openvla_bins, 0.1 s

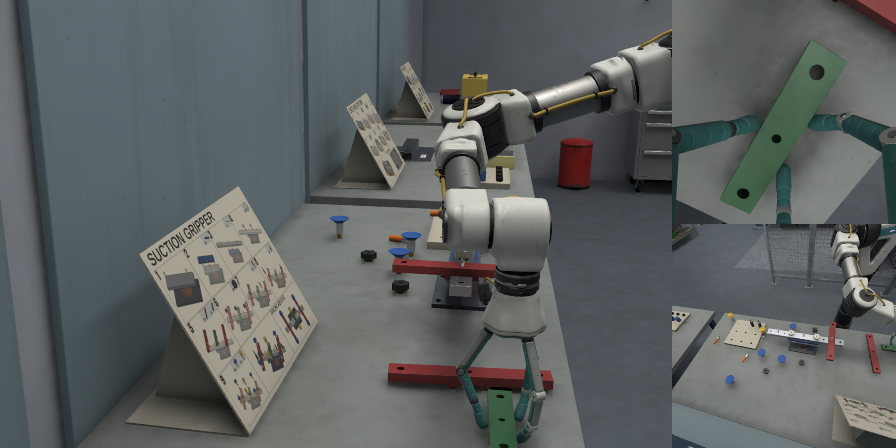R 244 283 1136, 0 96 28, 99 4 -16, 54, tips 0 -33 199, 29 17 200, -30 17 199. Base. Camera 603, 0 -96 -27

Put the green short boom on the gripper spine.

128 128 128 128 128 128 52 128 126 128 125 126 128 131 126 128 128 128 128
